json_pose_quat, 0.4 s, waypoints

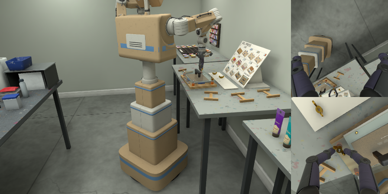R 410 -221 892, 0 0 -100, -97 -25 0, 21, tips 0 -19 146, 0 19 147. L 391 429 1130, 0 0 -100, 98 18 0, 126, tips 0 101 127, 0 -103 129. Base. Camera -1158 -1090 1412, 65 65 -40, 68 -73 -6
{"right": {"position": [0.410, -0.221, 0.892], "rotation": [0.001, 0.791, -0.612, 0.000], "gripper": 0.021, "thumb": [0.000, -0.019, 0.146], "index": [0.000, 0.019, 0.147]}, "left": {"position": [0.391, 0.429, 1.130], "rotation": [0.000, -0.639, -0.769, 0.001], "gripper": 0.126, "thumb": [0.000, 0.101, 0.127], "index": [0.000, -0.103, 0.129]}, "base": [0.000, 0.000, 0.000]}

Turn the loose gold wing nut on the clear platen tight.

{"right": {"position": [0.411, -0.221, 0.890], "rotation": [-0.002, 0.794, -0.608, 0.002], "gripper": 0.020, "thumb": [0.000, -0.017, 0.146], "index": [0.000, 0.016, 0.147]}, "left": {"rotation": [0.001, -0.639, -0.769, 0.001], "thumb": [0.000, 0.102, 0.126]}}
